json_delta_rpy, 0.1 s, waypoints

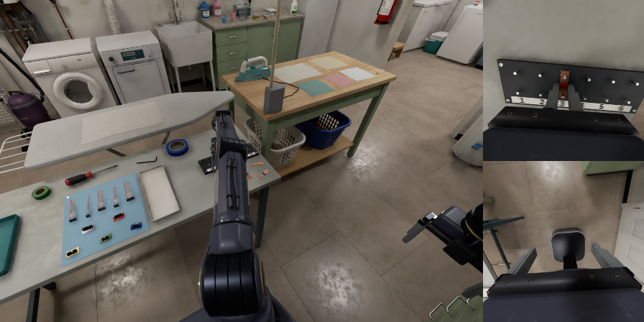R 444 33 300, 0 0 -100, 0 -100 0, 110. L 306 799 25, -2 3 -100, 100 0 -2, 17. Camera 11 75 757, 34 63 -70, 88 -47 0

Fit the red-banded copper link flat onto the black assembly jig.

{"right": {"position": {"x": 0.2, "y": 0.3, "z": 0.2}, "rotation": {"roll": 0.1, "pitch": -0.1, "yaw": 0.0}}, "left": {"position": {"x": 0.6, "y": 0.1, "z": -0.6}, "rotation": {"roll": 0.3, "pitch": -0.1, "yaw": 0.0}, "grip": 0.23}}
